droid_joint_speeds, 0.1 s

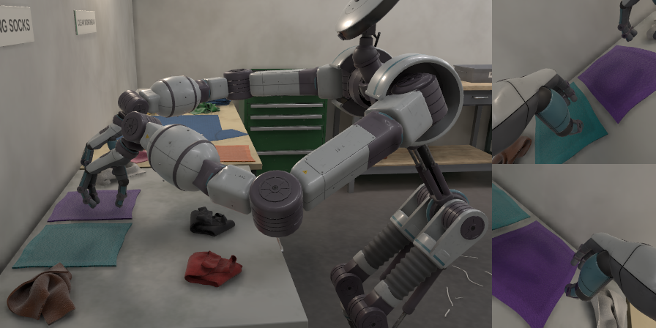R joints 113 40 -88 73 68 -53 30, 964 -241 883, -1 0 -100, 99 16 -1, 49, tips 21 24 153, 30 93 155, 6 93 155. L joints 93 27 -57 86 40 -74 36, 908 57 892, 3 -1 -100, -98 20 -3, 49, tips 21 -23 153, 30 -92 155, 6 -93 155. Torso joints 392. Base. Camera 666 1332 1394, -12 -95 -30, -99 12 1

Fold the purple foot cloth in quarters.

[-0.03, -0.07, 0.00, -0.07, -0.02, 0.03, 0.00, 0.59, 0.000, 0.000, 0.000, 0.000, 0.000, 0.000, 0.000, 0.000, 0.000, 0.13, -0.46, -0.03, -0.64, -0.11, 0.08, 0.01, 0.59, 0.000, 0.000, 0.000, 0.000, 0.000, 0.000, 0.000, 0.000, 0.000, 0.000, 0.000, 0.000, 0.00]
